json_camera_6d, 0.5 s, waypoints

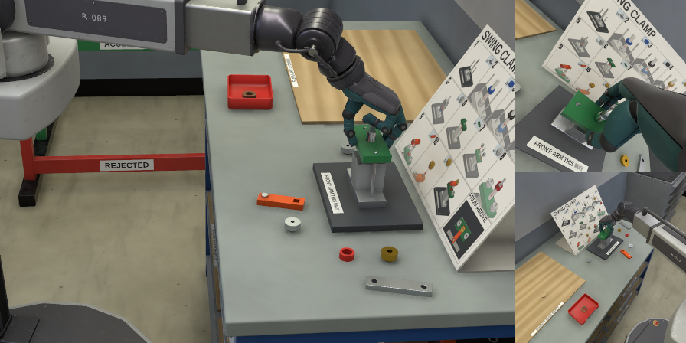R 202 -58 1455, -3 86 51, 100 -2 10, 44, tips 15 15 122, 24 75 123, 6 75 123, -8 28 65, -17 31 57. Camera 1661, 3 -86 -50
{"arm": {"position": [0.202, -0.058, 1.455], "rotation": [-0.094, -0.511, 0.854, 0.995, -0.019, 0.098], "gripper": 0.044, "thumb": [0.015, 0.015, 0.122], "index": [0.024, 0.075, 0.123], "middle": [0.006, 0.075, 0.123], "ring": [-0.008, 0.028, 0.065], "little": [-0.017, 0.031, 0.057]}}

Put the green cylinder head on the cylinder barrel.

{"arm": {"position": [0.202, -0.040, 1.465], "rotation": [-0.102, -0.517, 0.850, 0.994, -0.019, 0.108], "gripper": 0.030, "thumb": [0.017, 0.040, 0.116], "index": [0.023, 0.063, 0.121], "middle": [0.006, 0.062, 0.119], "ring": [-0.008, 0.028, 0.063], "little": [-0.016, 0.031, 0.058]}}
